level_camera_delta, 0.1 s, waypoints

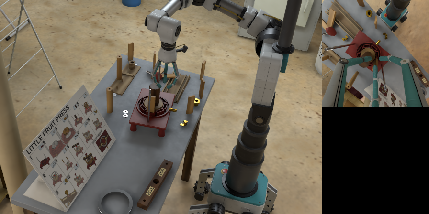R 97 1151 1466, 0 100 5, -6 5 -100, 28, tips 0 -21 199, 17 10 199, -17 10 200. Base. Camera 1378, 5 66 75, 100 -7 0

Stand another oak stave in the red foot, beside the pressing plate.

R616540557502465500501t500500500i500500500m500500500 B500500500
